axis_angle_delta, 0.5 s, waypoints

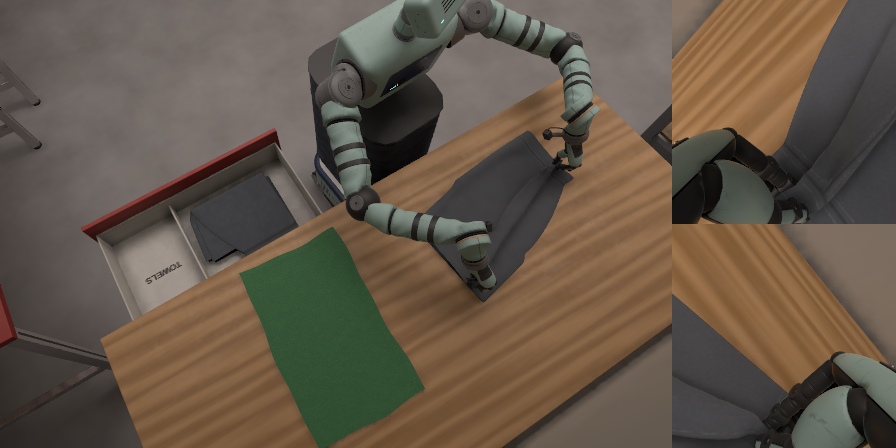R 706 -209 207, -14 0 -99, 99 0 -14, 0, tips 14 24 104, 17 36 103, 4 37 105. L 579 222 203, -31 0 -95, -95 0 31, 0, tips 12 -32 105, 18 -44 106, 3 -43 105. Base. Camera 798 -687 1424, -34 21 -92, 58 81 -3

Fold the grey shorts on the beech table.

right position: 0.4 0.1 -0.3; rotation: -0.10 -0.95 0.30 0.1; thumb: 0.0 1.0 -0.4; index: 0.0 0.9 0.0; middle: 0.0 1.0 0.0
left position: 0.2 -0.1 -0.2; rotation: -0.01 -0.99 -0.15 0.1; thumb: 0.2 -0.8 -0.5; index: 0.0 -0.1 -0.3; middle: 0.1 -0.6 -0.1
base: 0.0 0.0 0.0
